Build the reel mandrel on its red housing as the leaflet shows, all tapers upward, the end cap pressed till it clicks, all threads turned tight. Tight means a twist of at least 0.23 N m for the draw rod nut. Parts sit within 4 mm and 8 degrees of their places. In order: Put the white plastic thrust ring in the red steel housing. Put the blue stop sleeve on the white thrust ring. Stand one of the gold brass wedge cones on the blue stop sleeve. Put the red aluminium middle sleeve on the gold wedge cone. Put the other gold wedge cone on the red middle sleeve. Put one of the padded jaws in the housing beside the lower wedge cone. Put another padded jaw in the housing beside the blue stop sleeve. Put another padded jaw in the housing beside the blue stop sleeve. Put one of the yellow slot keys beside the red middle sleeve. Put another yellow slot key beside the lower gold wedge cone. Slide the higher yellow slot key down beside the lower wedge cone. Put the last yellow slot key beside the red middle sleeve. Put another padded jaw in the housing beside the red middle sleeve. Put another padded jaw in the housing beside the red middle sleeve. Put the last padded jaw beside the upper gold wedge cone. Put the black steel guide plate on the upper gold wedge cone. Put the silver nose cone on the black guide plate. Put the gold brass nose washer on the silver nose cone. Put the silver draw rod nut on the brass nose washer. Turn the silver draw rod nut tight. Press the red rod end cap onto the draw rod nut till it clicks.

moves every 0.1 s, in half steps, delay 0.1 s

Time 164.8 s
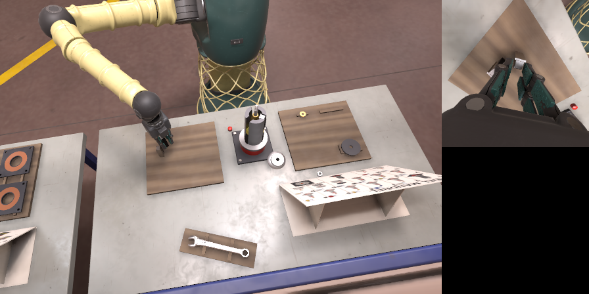C564 R435727369500600500577500563022e349654451

R502500500
R502500500
hold
R502500500500500500494
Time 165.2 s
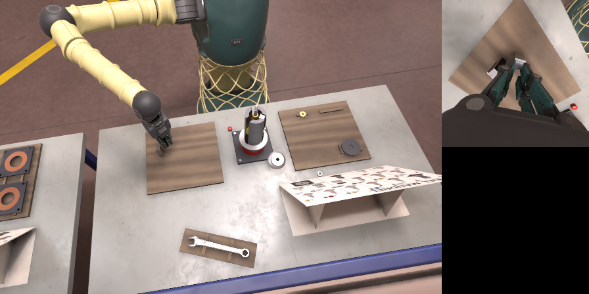C564 R435727369500600500577500563014e349654451

hold
hold
R502480502
R506456501e501490504
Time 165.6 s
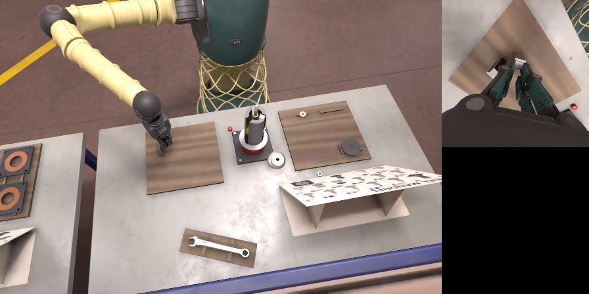C564 R435727369500600500577500563014e349654451

R524430500500508500500e513476496
R544416496500518500500e530458487
R570414494500536500500e548440475
R590418494500554500500e565430466
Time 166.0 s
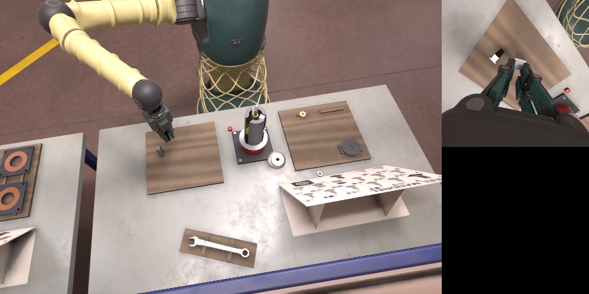C564 R441711368500600500584500555014e352649450

R596424493500564500500e573426467
R598426493500570500500e578426470
R598422493500572500500e583424475
R599424495500572500500e586426481
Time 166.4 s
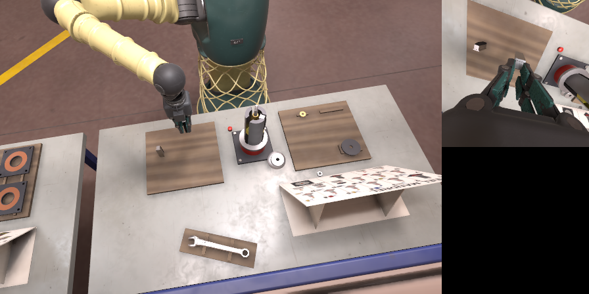C564 R462695366500600501600500508014e368633443

R599424495500572498500e587428485
R598424493498572498500e592428490
R596426493498570500500e595432496
R596428493500570498500e597438499
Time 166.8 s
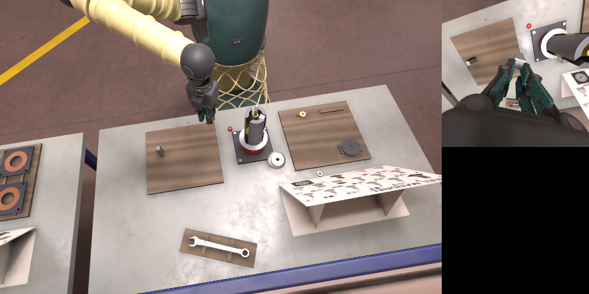C564 R484678365500600501589501454014e388616439

R596440493500558498500e593448498
R592456494500544498500e588460493
R578478494500528500500e573476489
R564496495500514500500e554488486
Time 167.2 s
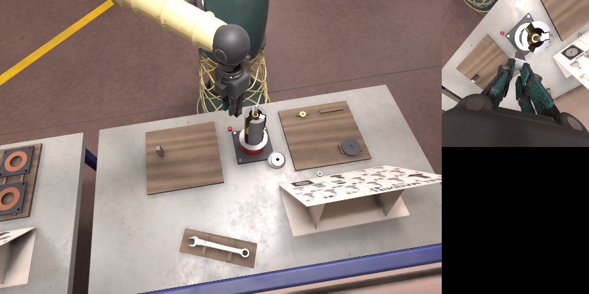C564 R504666363500600501564501423014e409605438

R540514497e530500489
R520522499e511504492
R506516499
hold
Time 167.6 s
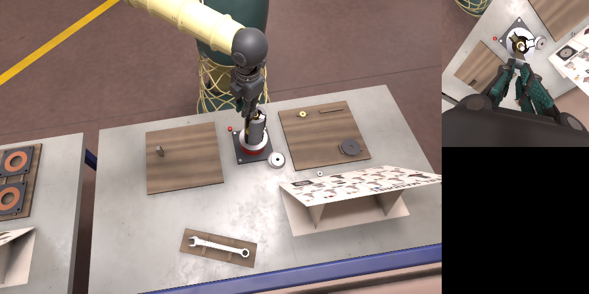C564 R512669362500600501561501421014e418604436

hold
R500498502
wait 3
R498500500
hold
hold
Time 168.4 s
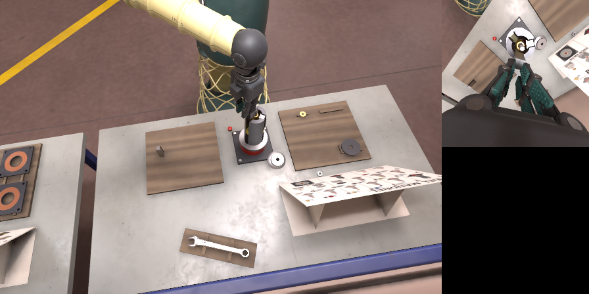C564 R512670362500600501561501421014e417604435

R502498502
hold
R502502502
R502510502
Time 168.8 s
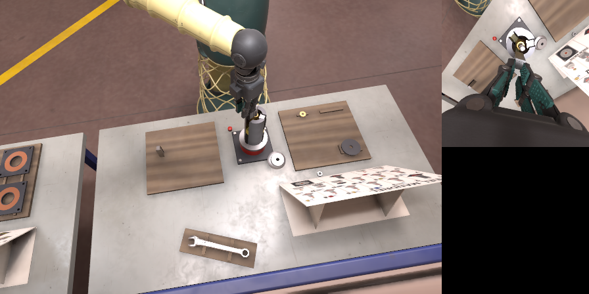C564 R512670362500600501561501421014e417604435

R502518502
R502520500498500500500
R500522500
R500526500e497508492
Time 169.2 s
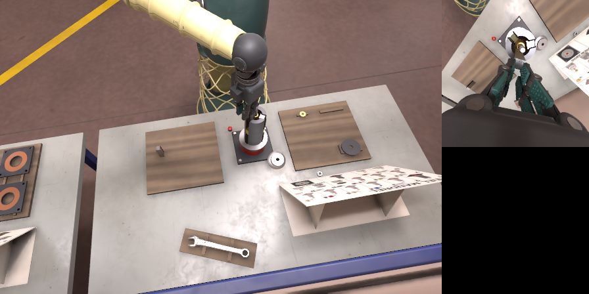C564 R512673362500600501561500421014e418604435

R500532500e496512490
R500534500e498510490
R500530500e499508492
R500526502e499508492
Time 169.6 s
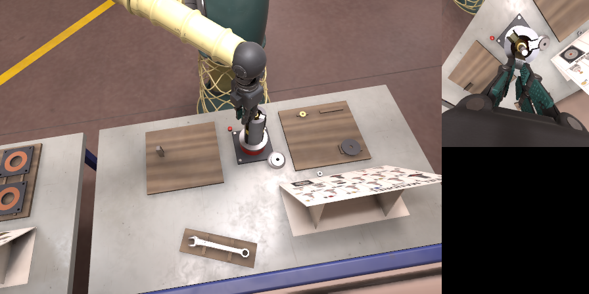C564 R512680362500600500561500421014e417606433

R500520502e499506494
R500510500e502502498
Re502500500
hold
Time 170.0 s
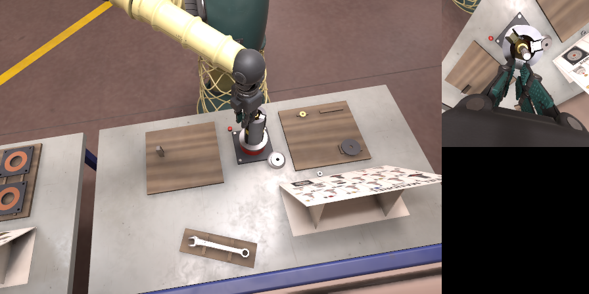C564 R512685362500600500561500421014e417607432

hold
R500500500500500502515
hold
hold
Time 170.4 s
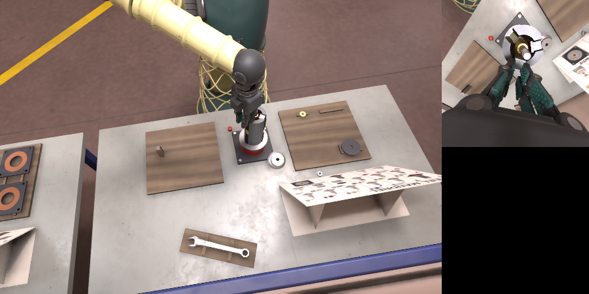C564 R512685362500600500561501421014e417607432

hold
R498490500
R492472501500498500500
R472468503500488500513e469502509
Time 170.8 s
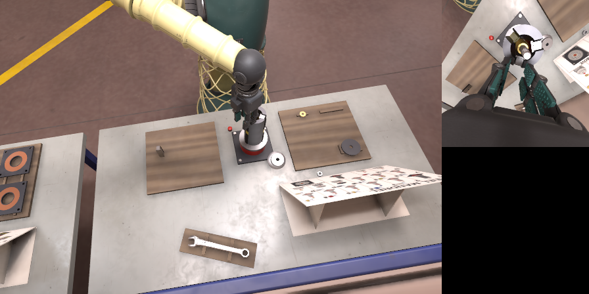C564 R512684362499600500561501421029e417607433

R444480504500472500500e441516508
R427498501500450500500e424528505
R425510503500428500500e421542500
R436518503500414502500e424550495
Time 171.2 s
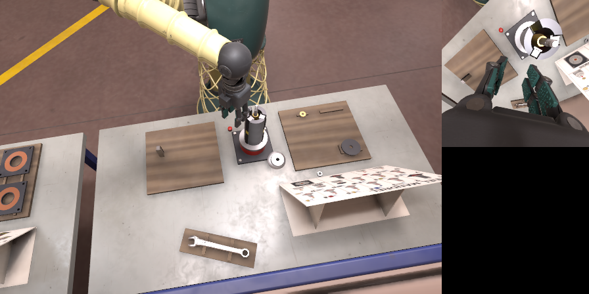C564 R501680363500600500577500436042e406609435

R444520504502410502500e434552493
R446522503502408502500e440550494
R448522503500410502500e442550496
R448522503500410502500e445552497
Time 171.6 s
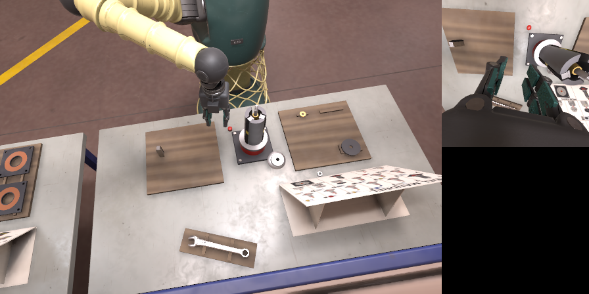C564 R488684364500600500600500499042e390621434

R447522501502410502500e447550499
R447522501502408502500e450548503
R450522503502408500500e450548507
R450522503500410500500e453548508
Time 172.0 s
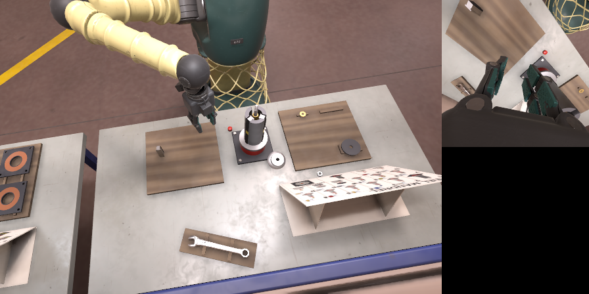C564 R476689364500600500577500563042e378632434

R448520503500410502500e455546510
R448520503500410502500e457544512
R450522503500410502500e458542513
R448522503500408502500e458542515
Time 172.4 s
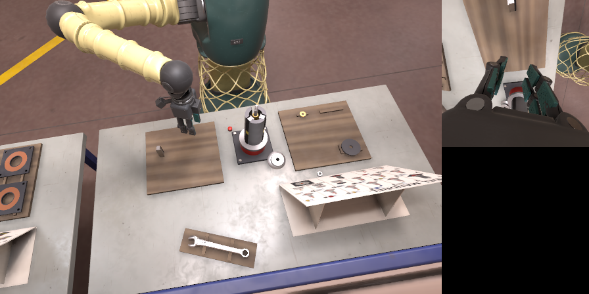C564 R464694365500600500519500598042e368642436

R448522503502410502500e460544515
R448522503502410502500
R448522503500408500500
R450520503500408500500e463538523
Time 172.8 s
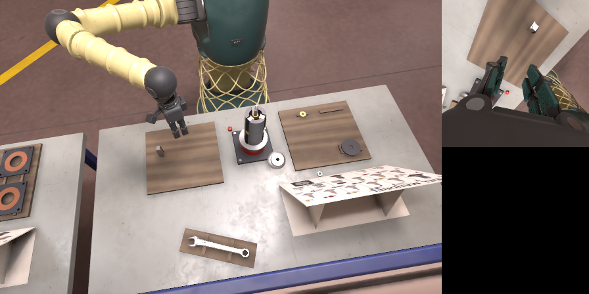C564 R452699365500600500452500588042e359651440

R448520503500410502500e467538520
R445524501500410502500e468534524
R440526502500410502500e464538529
R440538504500422502500e464542529
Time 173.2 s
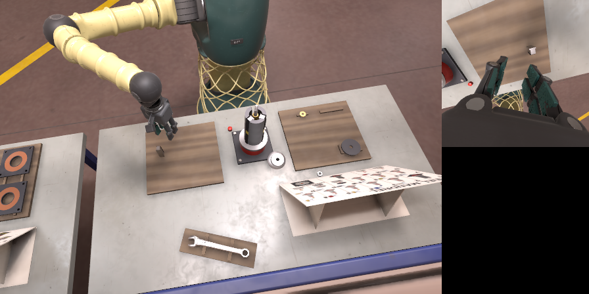C564 R440704366500600500407500536042e351659445

R446554503500438500500
R462560503502460500500
R482550501
R496532501500496502500
